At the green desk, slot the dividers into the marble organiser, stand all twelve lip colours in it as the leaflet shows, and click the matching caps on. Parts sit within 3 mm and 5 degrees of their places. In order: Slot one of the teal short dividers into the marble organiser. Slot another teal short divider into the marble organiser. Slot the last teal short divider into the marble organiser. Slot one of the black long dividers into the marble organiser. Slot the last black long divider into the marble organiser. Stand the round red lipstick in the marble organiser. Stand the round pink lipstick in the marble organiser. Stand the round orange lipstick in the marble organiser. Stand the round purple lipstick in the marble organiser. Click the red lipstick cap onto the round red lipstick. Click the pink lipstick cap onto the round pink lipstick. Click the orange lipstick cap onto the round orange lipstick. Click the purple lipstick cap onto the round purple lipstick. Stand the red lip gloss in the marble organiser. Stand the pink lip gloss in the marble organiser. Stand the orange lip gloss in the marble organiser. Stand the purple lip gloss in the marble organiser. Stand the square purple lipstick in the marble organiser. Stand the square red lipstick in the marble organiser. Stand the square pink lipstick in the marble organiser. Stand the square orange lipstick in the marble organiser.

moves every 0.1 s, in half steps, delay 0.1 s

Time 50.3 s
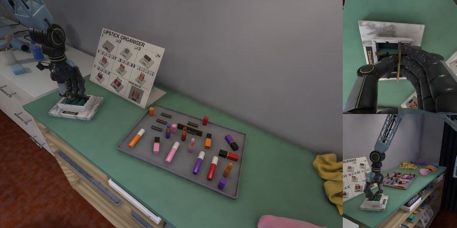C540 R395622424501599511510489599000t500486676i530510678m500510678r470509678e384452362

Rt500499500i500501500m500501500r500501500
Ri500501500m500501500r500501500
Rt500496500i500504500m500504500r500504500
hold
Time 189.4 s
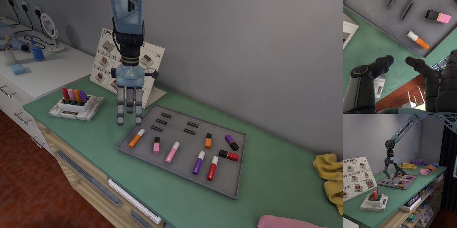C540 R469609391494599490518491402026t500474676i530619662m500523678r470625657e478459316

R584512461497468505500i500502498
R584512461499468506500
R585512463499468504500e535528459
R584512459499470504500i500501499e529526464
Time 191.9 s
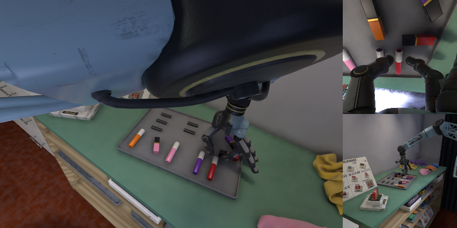C540 R553626352491598481591500459026t500474676i530625657m500524678r470625657e507497282

R498512501
R498512501499498498500
R500512502
R500510502
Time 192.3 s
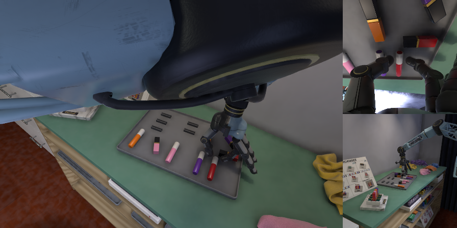C540 R552628352492598480592499460026t500474676i530625657m500524678r470625657e507498282

R500510500
R500510500
R500512500
R500510500
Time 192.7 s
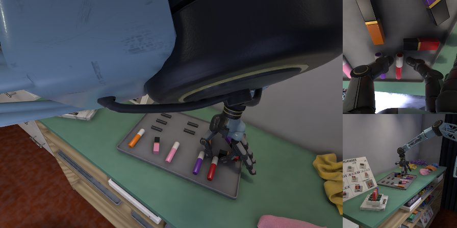C540 R552631352493598480592499460026t500474676i530625657m500524678r470625657e508500283

R500510498
R500500500
hold
hold
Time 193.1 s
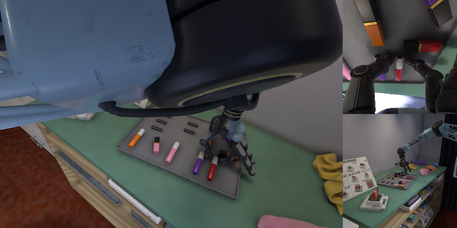C540 R552632352492598480592499460026t500474675i530625657m500524678r470625657e508501283

hold
Rt500499500
hold
Rt500500501
Rt500504500m500496500
hold
Rt500505500m500496500
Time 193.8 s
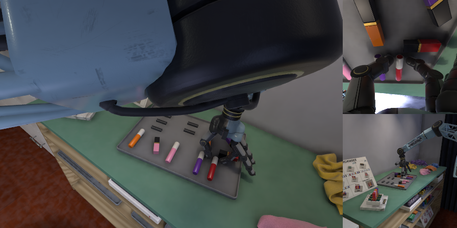C540 R552632352493598480592499460025t500474676i530625657m500523678r470625657e508501283

Rt500505500m500496500
R500500498t500505500m500496500
Rt500505500m500496500
Rt500502499m500498499
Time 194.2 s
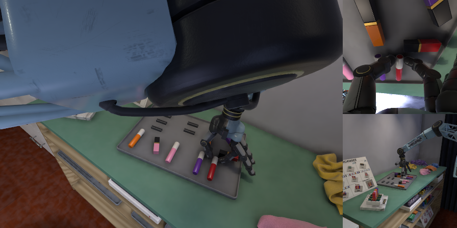C540 R552632352493598480592499460017t500479676i530625657m500518678r470625657e508501283

Rt500506498i500496503m500492497r500496503
Rt500510496i500493506m500485494r500493506
Rt500511495i500492506m500483493r500492506
R500484500t500512495i500492506m500483493r500492506
R498466501i500492506r500492506
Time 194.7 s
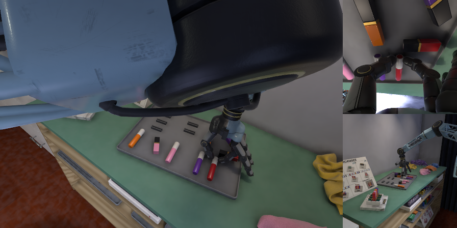C540 R552632352493598480592499460013t500480676i530619662m500517677r470619662e508501283

R474450512503502495500t500511496i500492505r500492505
R444444525506502491500i500492505r500492505
R420446534509504488500i500492505r500492505
R408456537510506484500t500507498i500492505m500492497r500492505
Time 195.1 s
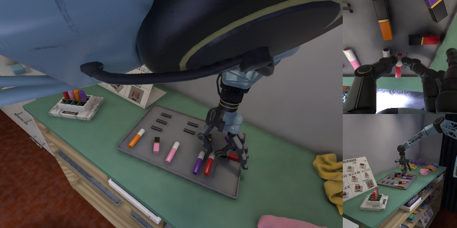C540 R547623355496598482591496459000t500486674i530609669m500507674r470609669e506490281

R404464540513508482500i500492505r500492505
R413470536512506484500t500496503i500521485m500507505r500521485
R452484519t500500502m500504504r500523484
R488496505t500501502m500502503
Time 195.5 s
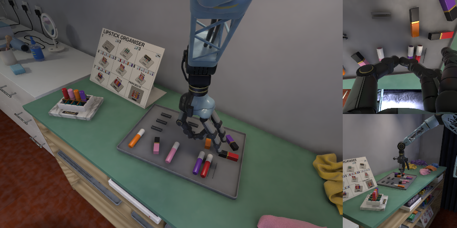C540 R527614363509599491588488454000t500487674i530606671m500508675r470606671e499472283

Rt500503501m500497501
Rt500504500m500496500
Rt500503499i500499500m500496498
R507502498500500498500t500501499i500499501m500498498
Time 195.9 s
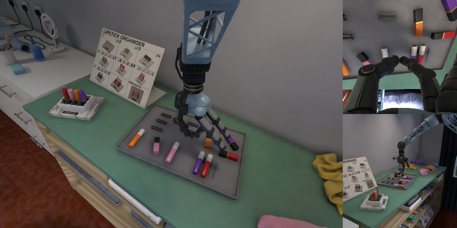C540 R525614364509599491588488454000t500488676i530625657m500509678r470624657e498471284

R522504495499500496500t500494499i500501500m500505499
R537510493496498491500t500488500m500513500
R554520491496498484500t500486500m500515501
R566528490495498480500m500511501
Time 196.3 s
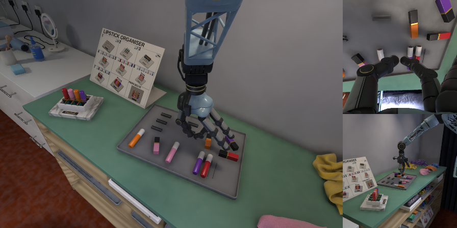C540 R530615363512599490588485455006t500484675i530625657m500513677r470624657e498472285

R566530490495496480500
R556528491494498482500
R539522493497498489500
R521514497499498494500
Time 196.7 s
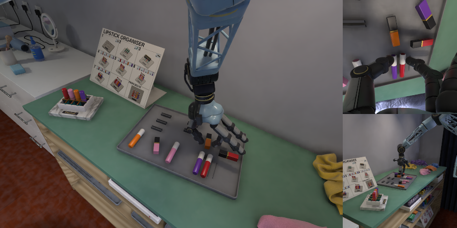C540 R544621361525596486586472457027t500474676i530624658m500524678r470624657e499476290

R509506498499500496500
hold
hold
hold
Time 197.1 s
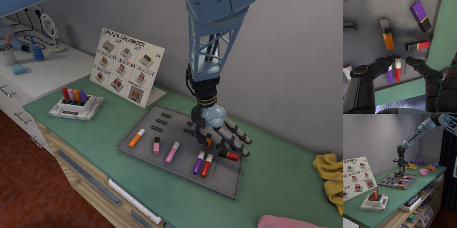C540 R547623360528595486585469458027t500474676i530624658m500524678r470624657e499478292

R500502498
R500506500
R500510500
R502510500502500499500
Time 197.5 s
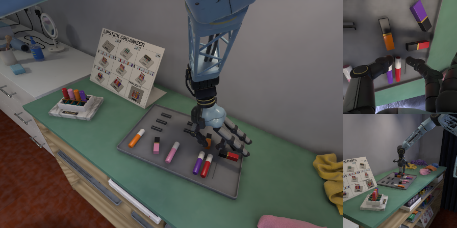C540 R547624360528595486585469458027t500474676i530624658m500524678r470624657e499478292

R500510500
R500510498500500500500
R500512500
R500512500
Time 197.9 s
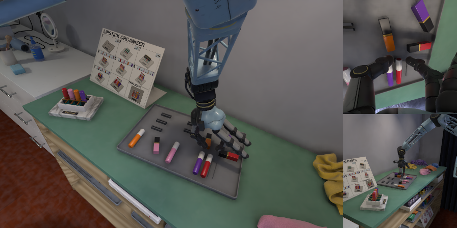C540 R547626360528595486585469457027t500474676i530624658m500524678r470624657e499479292

R500512500
R500510500
R500510502
R500510500
